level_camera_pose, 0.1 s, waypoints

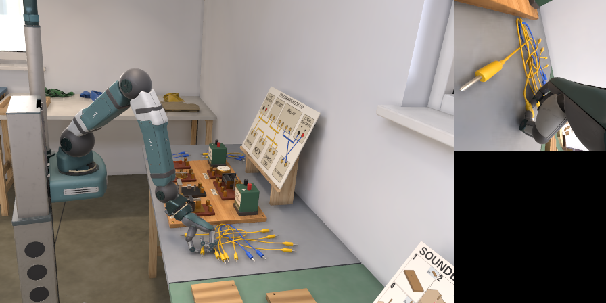R -24 755 1130, 11 85 -52, 99 -3 17, 2, tips 18 34 106, 18 58 107, 7 44 66. Base. Camera 755, 2 33 94, 100 -7 0
R494689532511585448599497517002t500500500i500500500m500500500 B500500500

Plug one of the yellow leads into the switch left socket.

R495689532517579441597498525002t500501499i500498500m500500504
